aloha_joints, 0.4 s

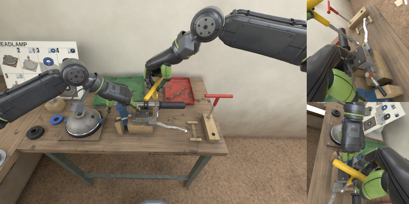R joints 105 34 -92 100 112 -59 2, 444 -11 1049, -15 4 -99, 41 91 -3, 2, tips 15 42 121, 24 63 125, 3 55 122, -10 40 66, -22 39 59. L joints 69 49 -66 109 91 -65 -34, 453 117 929, 15 1 -99, -8 100 -1, 72, tips 15 13 123, 15 -105 124, 7 -43 75, -10 -40 66, -22 -39 59. Torso joints 385. Base. Head 0 47. Camera 103 1 1353, 68 0 -73, 0 -100 0
[1.199, 0.859, -1.153, 1.905, 1.593, -1.135, -0.591, 0.75, 0.015, 0.013, 0.123, 0.015, -0.105, 0.124, 0.007, -0.043, 0.075, -0.010, -0.040, 0.066, -0.022, -0.039, 0.059, 1.839, 0.591, -1.600, 1.739, 1.946, -1.027, 0.031, 0.02, 0.015, 0.042, 0.121, 0.024, 0.063, 0.125, 0.003, 0.055, 0.122, -0.010, 0.040, 0.066, -0.022, 0.039, 0.059, 0.385, 0.000, 0.000, 0.000, 0.001, 0.822]

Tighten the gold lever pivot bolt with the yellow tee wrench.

[1.199, 0.859, -1.153, 1.904, 1.593, -1.135, -0.592, 0.75, 0.015, 0.012, 0.123, 0.016, -0.105, 0.124, 0.007, -0.043, 0.075, -0.010, -0.040, 0.066, -0.021, -0.039, 0.059, 1.833, 0.586, -1.594, 1.728, 1.956, -1.036, 0.007, 0.00, 0.018, 0.052, 0.117, 0.022, 0.054, 0.122, 0.003, 0.051, 0.120, -0.010, 0.040, 0.066, -0.021, 0.039, 0.059, 0.385, 0.000, 0.000, 0.000, 0.001, 0.822]
